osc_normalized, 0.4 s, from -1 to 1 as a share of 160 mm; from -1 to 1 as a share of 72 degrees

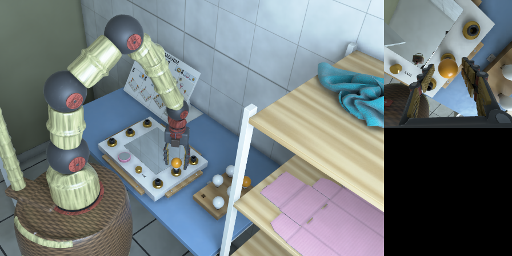R 416 -198 101, 1 0 -100, 27 -96 0, 64. Base. Camera -645 -665 1307, 70 27 -66, 40 -92 5

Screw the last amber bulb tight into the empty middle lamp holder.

[0.000, -0.005, 0.144, 0.001, 0.001, 0.130, 0.03, 0.000, 0.000, 0.000]
